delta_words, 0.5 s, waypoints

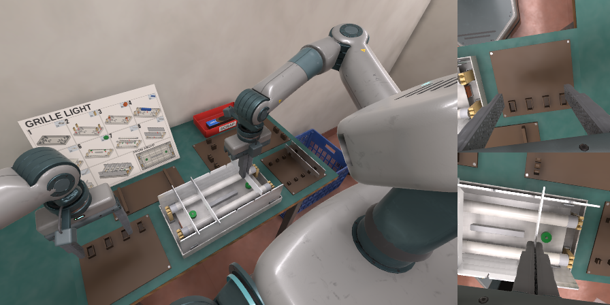R 69 600 469, 0 100 0, 85 0 53, 1. L -279 569 231, 0 100 0, -85 0 -53, 100. Base. Camera 734, 2 73 68, 100 -3 0

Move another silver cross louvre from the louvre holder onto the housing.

R left 67 down 4 near 42 tipaway 0 close 1 L tipaway 0 B500500500
